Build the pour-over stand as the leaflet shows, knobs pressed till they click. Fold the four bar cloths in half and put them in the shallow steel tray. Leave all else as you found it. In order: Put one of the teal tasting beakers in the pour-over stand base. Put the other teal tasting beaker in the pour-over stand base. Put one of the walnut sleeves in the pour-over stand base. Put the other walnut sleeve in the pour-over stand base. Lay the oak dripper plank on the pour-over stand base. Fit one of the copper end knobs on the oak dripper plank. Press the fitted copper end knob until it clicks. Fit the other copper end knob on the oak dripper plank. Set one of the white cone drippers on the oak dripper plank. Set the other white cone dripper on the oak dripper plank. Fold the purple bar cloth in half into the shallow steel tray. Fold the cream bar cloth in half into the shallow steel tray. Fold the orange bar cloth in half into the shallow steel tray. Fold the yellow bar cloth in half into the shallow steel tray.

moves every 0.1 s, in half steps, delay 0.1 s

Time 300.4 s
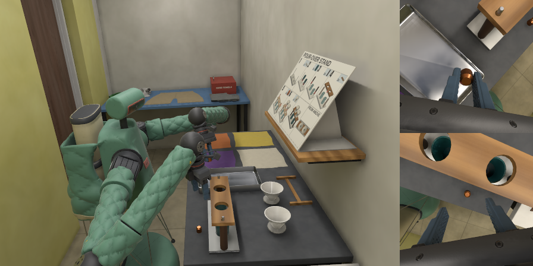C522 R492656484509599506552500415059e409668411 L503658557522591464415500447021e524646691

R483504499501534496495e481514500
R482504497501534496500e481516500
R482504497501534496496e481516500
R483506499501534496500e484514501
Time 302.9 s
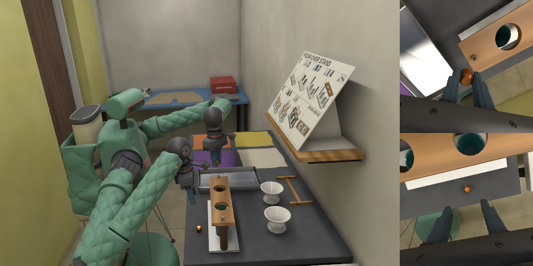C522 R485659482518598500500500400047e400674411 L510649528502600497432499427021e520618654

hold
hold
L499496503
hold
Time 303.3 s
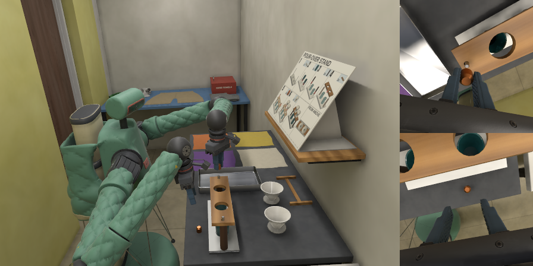C522 R485659482518598500500500400047e400674411 L511650524500600500434500425021e519617649

hold
L496500501
L496502501
L498508501
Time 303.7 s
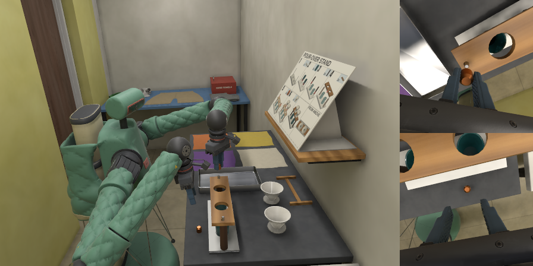C522 R485659482518598500500500400047e400674411 L511650524500600500434500425021e519617649

L498512501
L498516501
L496518501
L496518501
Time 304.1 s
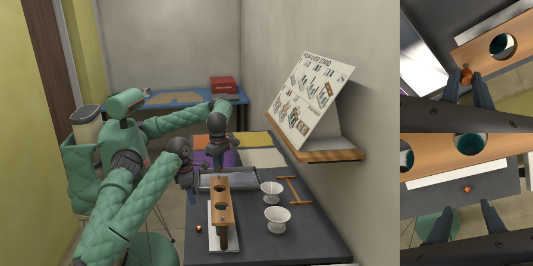C522 R485659482518598500500500400047e400674411 L512653524500600500434500425021e520619649

L496514501
L498508501
L498504501
hold
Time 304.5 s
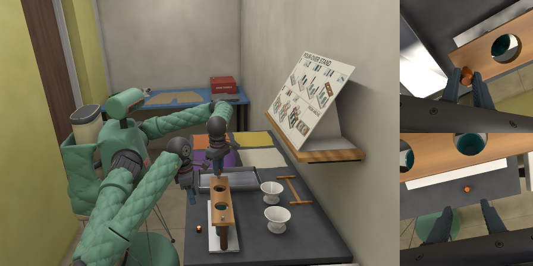C522 R485659482518598500500500400047e400674411 L511657524500600500434500425021e520621649

hold
hold
L497498505
L496500506
hold
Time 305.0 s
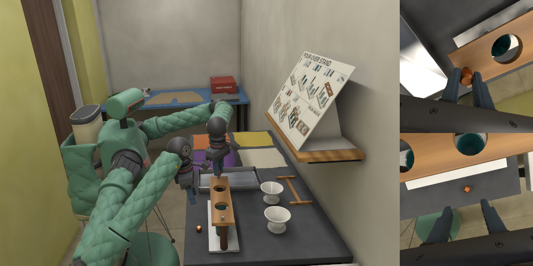C522 R485659482518598500500500400047e400674411 L511658524500600500434500425021e520621649

L497496503501500502500
L499496503
hold
hold
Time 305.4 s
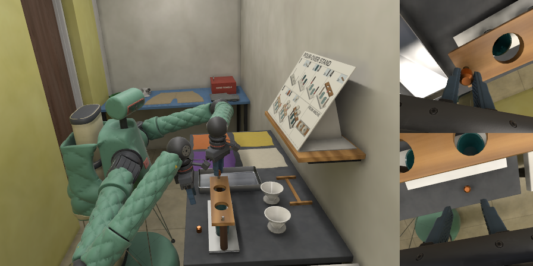C522 R485659482518598500500500400047e400674411 L511658524499600500434500425021e520621649

hold
L496498501
L498502501
L499504503
L499504503
L497502503
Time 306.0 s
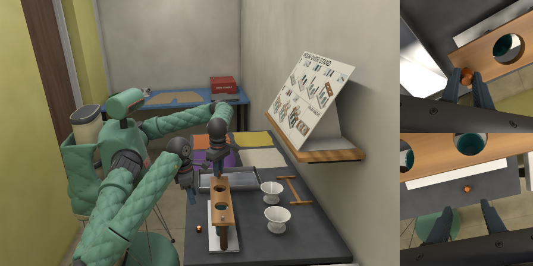C522 R485659482518598500500500400047e400674411 L511659524499600500434500425021e521622649

L496502501
L497502503
L497502503500500500500
hold
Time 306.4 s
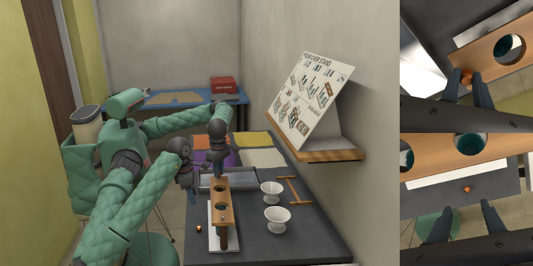C522 R485659482518598500500500400047e400674411 L511660524500600500434500425021e521622649

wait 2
L497498503
L497500503
L497502503
L497502503
hold
